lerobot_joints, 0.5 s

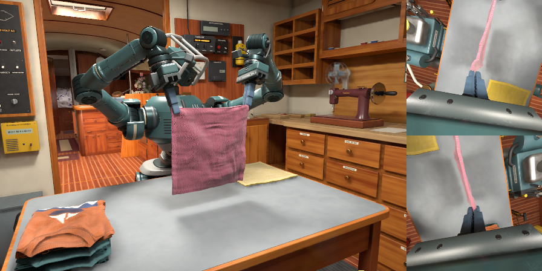R joints 120 35 -87 75 -70 99 -47, 525 -174 1109, 20 20 -96, 98 1 20, 3. L joints 112 24 -72 72 104 -99 -34, 522 74 1121, 20 -32 -93, -98 -4 -19, 2. Torso joints 268. Base. Camera 1293 -437 1165, -90 41 -16, 42 91 -2
{"right_j1.pos": 119.6, "right_j2.pos": 35.2, "right_j3.pos": -86.8, "right_j4.pos": 74.8, "right_j5.pos": -70.2, "right_j6.pos": 98.8, "right_j7.pos": -47.1, "right_grip.pos": 2, "left_j1.pos": 112.0, "left_j2.pos": 24.0, "left_j3.pos": -72.4, "left_j4.pos": 72.0, "left_j5.pos": 104.4, "left_j6.pos": -98.6, "left_j7.pos": -34.1, "left_grip.pos": 2, "t1.pos": 267.7, "forward.pos": 0.0, "left.pos": 0.0, "turn_left.pos": 0.0}

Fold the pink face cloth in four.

{"right_j1.pos": 117.7, "right_j2.pos": 40.1, "right_j3.pos": -89.1, "right_j4.pos": 84.9, "right_j5.pos": -71.8, "right_j6.pos": 92.6, "right_j7.pos": -44.2, "right_grip.pos": 0, "left_j1.pos": 107.9, "left_j2.pos": 28.5, "left_j3.pos": -72.9, "left_j4.pos": 82.3, "left_j5.pos": 102.1, "left_j6.pos": -93.8, "left_j7.pos": -30.6, "left_grip.pos": 4, "t1.pos": 267.6, "forward.pos": -0.1, "left.pos": -0.1, "turn_left.pos": 0.0}
